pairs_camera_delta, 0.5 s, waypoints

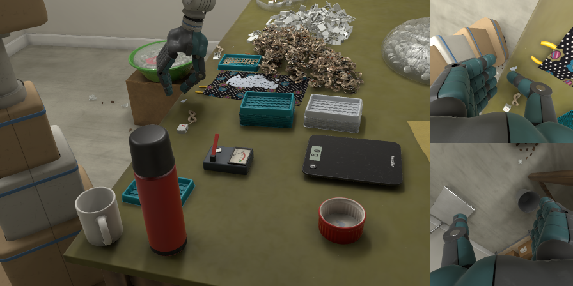R -490 250 661, 7 82 56, 88 -32 36, 156, tips 0 -96 181, 43 93 184, 14 93 184, -14 93 184, -43 93 184. L -116 -182 1370, -27 82 51, 95 16 25, 24, tips 0 27 180, 43 -23 183, 14 -23 183, -14 -23 183, -43 -23 183. Camera 1413, -7 -82 -56

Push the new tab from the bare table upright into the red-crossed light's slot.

R: position x=+0 y=+0 z=+0 rotation rx=-0.1 ry=+0.1 rz=-0.1 | L: position x=+4 y=+2 z=-5 rotation rx=-2.9 ry=-32.9 rz=-22.2 grip=+1 thumb thumb_x=+0 thumb_y=+0 thumb_z=+0 index index_x=+0 index_y=+0 index_z=+0 middle middle_x=+0 middle_y=+0 middle_z=+0 ring ring_x=+0 ring_y=-1 ring_z=+0 little little_x=+0 little_y=+0 little_z=+0
